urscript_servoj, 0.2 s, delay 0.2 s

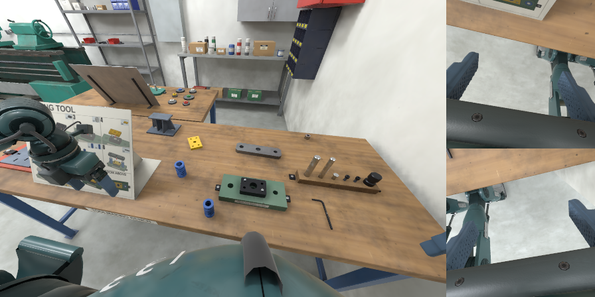R joints 50 111 -44 135 -75 87 -151, 256 -395 168, 0 0 -100, 0 -100 0, 110. L joints 102 101 -95 134 -87 97 -146, 272 389 134, 0 0 -100, 0 -100 0, 97. Torso joints 420. Base. Head 10 42. Camera 112 15 475, 74 13 -66, 18 -98 0
servoj([0.8747, 1.9343, -0.7594, 2.3532, -1.3040, 1.5121, -2.6339]) # right
rq_move(0) # right
servoj([1.7832, 1.7553, -1.6531, 2.3405, -1.5129, 1.6912, -2.5529]) # left
rq_move(30) # left
set_torso([0.420])
set_base([0.000, 0.000, 0.0000])
set_head([0.1802, 0.7271])

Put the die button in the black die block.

servoj([0.8748, 1.9352, -0.7614, 2.3518, -1.3043, 1.5107, -2.6363]) # right
servoj([1.7832, 1.7536, -1.6524, 2.3414, -1.5130, 1.6923, -2.5498]) # left
set_base([0.010, -0.015, 0.0784])
